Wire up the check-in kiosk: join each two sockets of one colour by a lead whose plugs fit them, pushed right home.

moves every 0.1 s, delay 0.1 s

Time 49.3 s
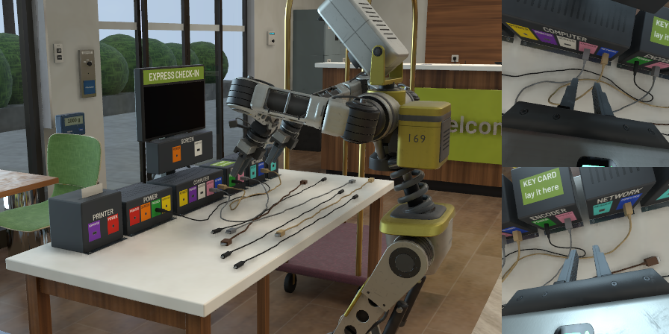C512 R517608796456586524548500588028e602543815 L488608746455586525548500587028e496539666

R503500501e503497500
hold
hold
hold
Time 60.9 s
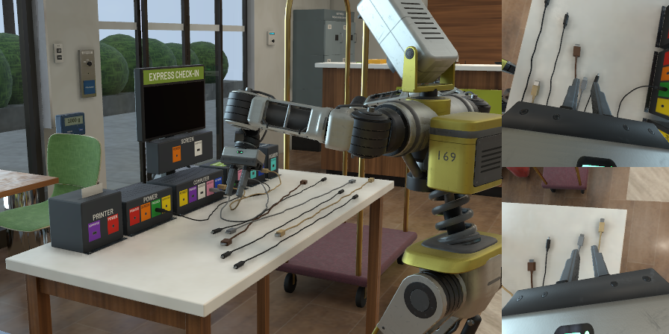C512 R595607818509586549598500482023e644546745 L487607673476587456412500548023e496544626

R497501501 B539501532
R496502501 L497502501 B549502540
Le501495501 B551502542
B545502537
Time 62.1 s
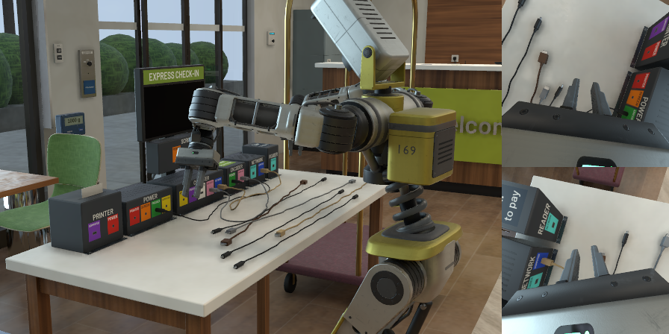C512 R539607832500587550600500499023e601546768 L458608670484587453405500532023e475543626

hold
R509501498500502500500 L505501501500501500500
R520503497500505500500 L512503503500502500500
R534504495500508500500 L521504505500503500500
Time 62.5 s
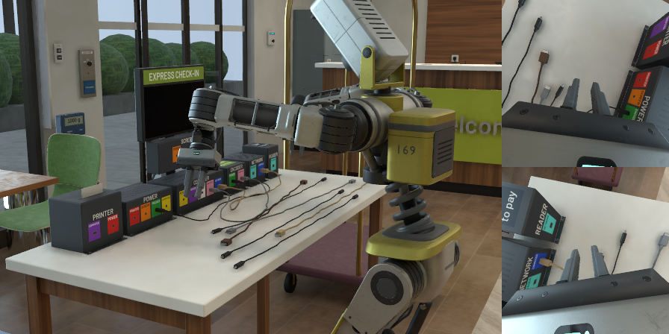C512 R542608831501586550600500497023e602546769 L460608671484587453406500533023e475543627

R544506493500511500500 L527505507500505500500
R549507492500512500500 L529506507500505500500e503498508
R550506491500513500500 L529506507500505500500e505493511
R550506491500513500500 L529506507500505500500e506492513
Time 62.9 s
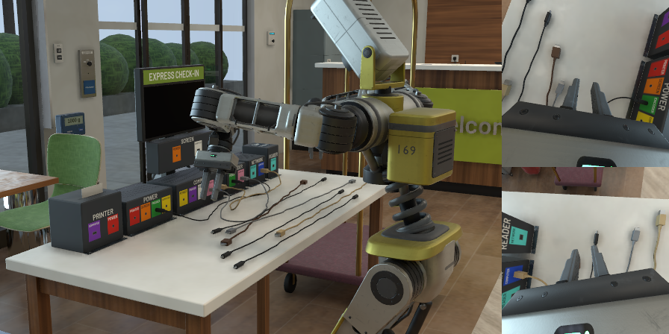C512 R561610828509586550598501481023e617546769 L471610674480587454408500540023e476543629

R549507492499512499500 L530506507500505500500
R547508493499512499500 L528508506500505500500
R542511494500513500500 L524511505500505500500
R531518499500512500500 L514518501500505499500
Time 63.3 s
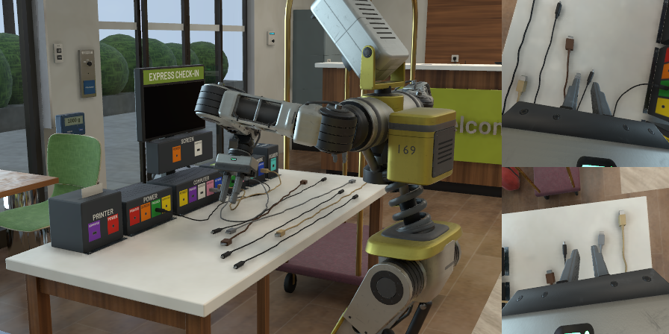C512 R582613825519587547593500462023e633549767 L484614677476587456412499547023e478541635

R519524504500511500500 L505523496500505499500
R509523505500508500500e490501503 L499524494500503500500
R504519505500504500500 L497520495500502500500
R502511504500502500500 L498512497
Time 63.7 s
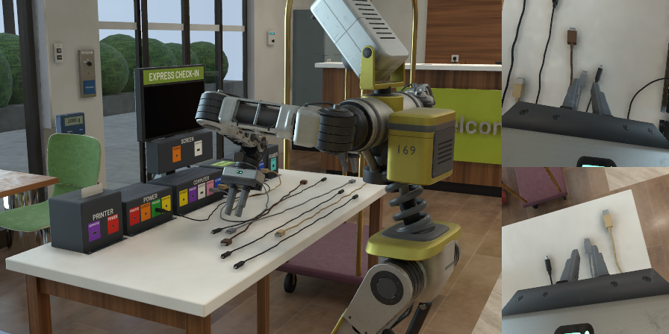C512 R590623826525586544586500449023e634551766 L486623675474587457415500552023e478546637

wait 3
L500500500
hold
hold
R502506501500501500500 L499505497
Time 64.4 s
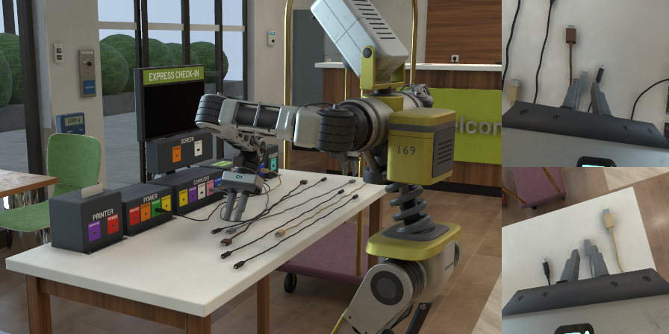C512 R590625827526587543586500448023e633551767 L486625675474587458415500553023e478547636

R504511501 L499510495
R503514501500501500500 L499514497
R501515501500501500500 L500515498
R500513500 L500512499
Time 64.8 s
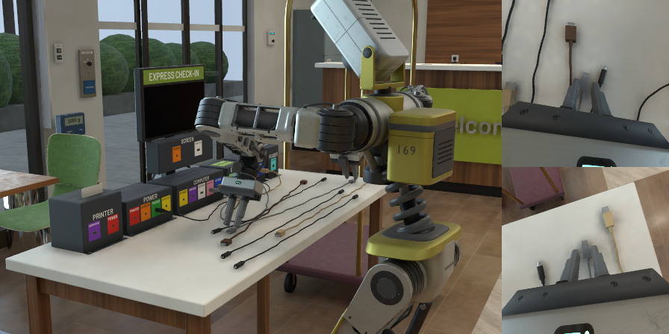C512 R592630827526587543585500447023e632552767 L485630673474587458415500553023e478549636

R500508500 L500508500500499500500
hold
hold
R500501500499500500477 L500501501500500500477
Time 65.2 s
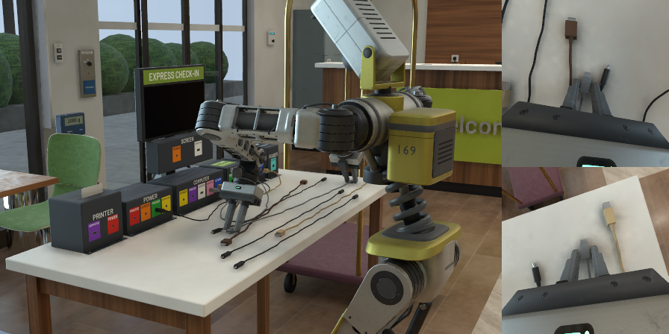C512 R592632827526587543585500447023e630553768 L486632673474587457415500552023e478552636

hold
R500501501500500500500 L500501500
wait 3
R499495500 L500495501
R499488499 L501488501
